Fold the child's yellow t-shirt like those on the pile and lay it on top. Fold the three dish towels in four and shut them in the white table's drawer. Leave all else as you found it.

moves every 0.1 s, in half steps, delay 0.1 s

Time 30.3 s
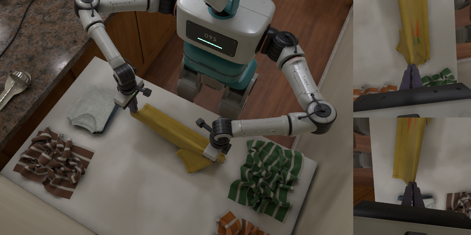C564 R456799407500600500445500416004e418715470 L537799354500600500555501584003e611723359

R524474537 L524474537e521482508
R524476537 L524476537
R524478537 L524478537
R524482539 L524482539
R524484539 L524484539
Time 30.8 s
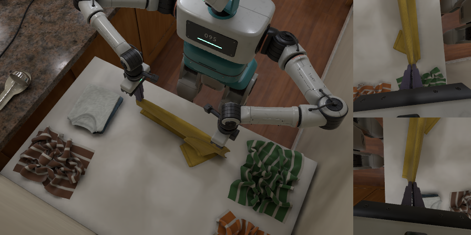C564 R463792417500600500445500416004e417712476 L543792365500600500555501584003e618720361

R524486539 L524484539
R519490530 L519488530
R515494521 L514494519
L507498508
hold
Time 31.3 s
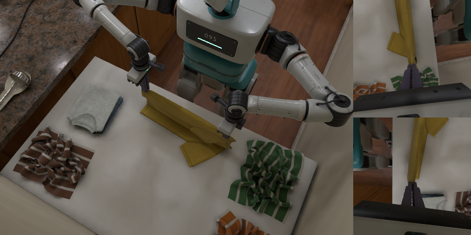C564 R467790424500600500445500416004e417711479 L548790372500600500555500584003e623719363

R500500500
hold
hold
hold
hold
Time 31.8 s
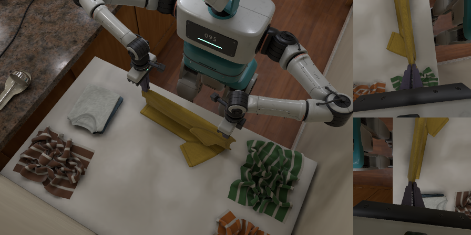C564 R467790424500600500445500416004e417711479 L548790371500600500555500584003e623719363

hold
hold
hold
hold
hold
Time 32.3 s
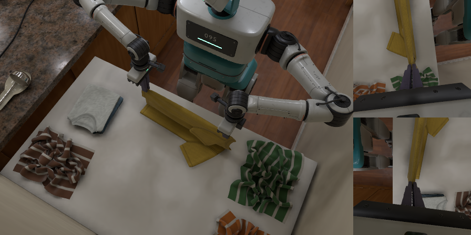C564 R467790424500600500445500416004e417711479 L548790371500600500555500584003e623719363

R500510500 L500510500
R499520498502500499500 L499520498501500498500
R496528495504500499500 L496528495503500497500
R495532491503500497500e502506487 L494532493503500497500
R492532488503502497500e502506487 L492532488505500496500
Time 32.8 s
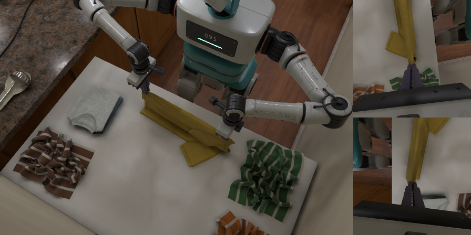C564 R467795423501600502445503416004e417713477 L547795371502600502555497584003e620722362

R489528485505500496500e501514483 L488530483506500498500
R485528479505500496500 L487528479504500499500
R484528476503500497500 L486526475503500497500
R484526474504500499500 L484528474503500497500
R482526474504500499500 L482528474504500499500
